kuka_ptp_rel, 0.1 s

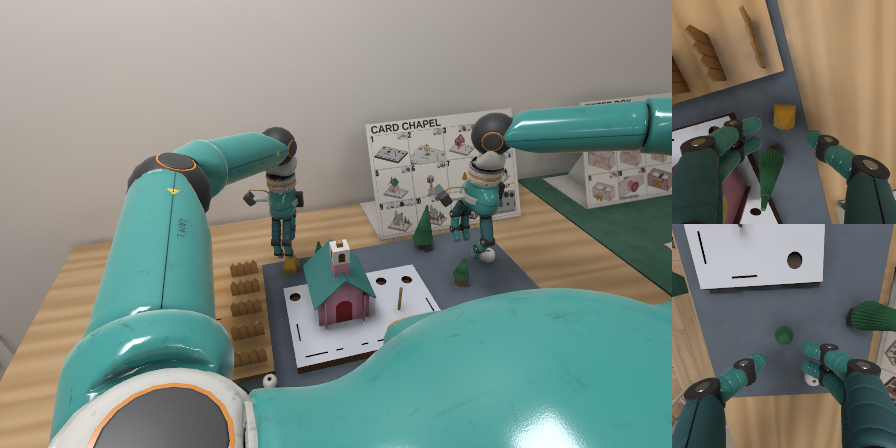R joints 92 70 -83 105 96 -79 55, 458 -242 946, 0 0 -100, 100 -1 0, 38, tips 0 -28 145, 12 27 147, -12 27 147. L joints 100 31 -96 49 -72 77 17, 607 118 908, 0 1 -100, 95 -33 -1, 48, tips 0 33 145, 12 -33 146, -12 -32 146. Torso joints 478. Base. Camera -69 156 1429, 80 -18 -58, -24 -97 -3

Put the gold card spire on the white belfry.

R: GRIP(38.2)
L: PTP_REL {A1 -0.41, A2 -0.09, A3 -0.10, A4 -0.02, A5 -0.16, A6 -0.42, A7 -0.02}
L: GRIP(39.1)
L: SET_thumb({thumb_x 0.0, thumb_y -6.7, thumb_z -1.5})
L: SET_index({index_x 0.0, index_y 5.5, index_z -1.5})
L: SET_middle({middle_x 0.0, middle_y 5.5, middle_z -1.5})
